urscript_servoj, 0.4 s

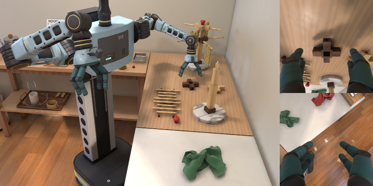R joints 144 72 -109 106 -84 102 -61, 452 -371 431, 37 -13 -92, 1 -99 14, 66, tips 19 -41 131, 19 41 131, -19 41 131, -19 -41 131. L joints 100 130 -115 112 -88 68 29, 238 524 75, 20 -19 -96, 66 75 -1, 112, tips 19 66 131, 19 -66 131, -19 -66 131, -19 66 131. Torso joints 677. Base. Camera 1120 -798 897, -61 59 -53, 70 72 0
servoj([2.5063, 1.2532, -1.8969, 1.8562, -1.4596, 1.7870, -1.0564]) # right
rq_move(105) # right
set_thumb([0.019, -0.041, 0.131]) # right
set_index([0.019, 0.041, 0.131]) # right
set_middle([-0.019, 0.041, 0.131]) # right
set_ring([-0.019, -0.041, 0.131]) # right
servoj([1.7367, 2.2729, -2.0119, 1.9575, -1.5397, 1.1824, 0.5123]) # left
rq_move(0) # left
set_thumb([0.019, 0.066, 0.131]) # left
set_index([0.019, -0.066, 0.131]) # left
set_middle([-0.019, -0.066, 0.131]) # left
set_ring([-0.019, 0.066, 0.131]) # left
set_torso([0.677])
set_base([0.000, 0.000, 0.0000])

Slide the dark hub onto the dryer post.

rq_move(104) # right
set_index([0.019, 0.042, 0.131]) # right
servoj([1.7564, 2.2194, -2.1584, 1.9000, -1.5721, 1.0474, 0.5047]) # left
set_middle([-0.019, -0.065, 0.131]) # left
set_base([0.000, 0.000, -0.0001])
